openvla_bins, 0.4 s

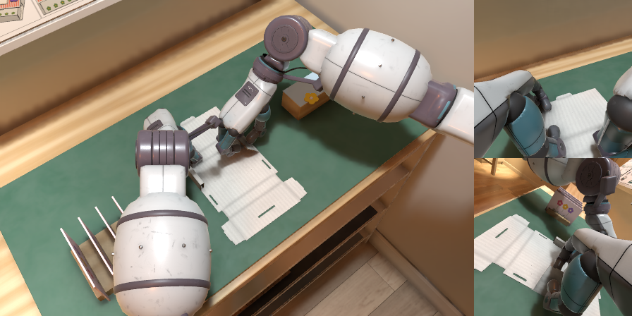R 11 -27 903, -3 57 82, -80 48 -36, 8, tips 24 38 133, 26 78 135, 9 54 92. L -119 -31 937, 27 30 91, 63 66 -41, 20, tips 26 -30 131, 25 -87 134, 9 -54 91. Base. Camera 1579, -2 -54 -84

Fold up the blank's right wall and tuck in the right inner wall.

131 124 125 130 130 127 0 129 138 125 129 119 124 128 128 124 128 128 128 128 128 128 47 128 128 128 128 128 128 128 128 128 128 128 128
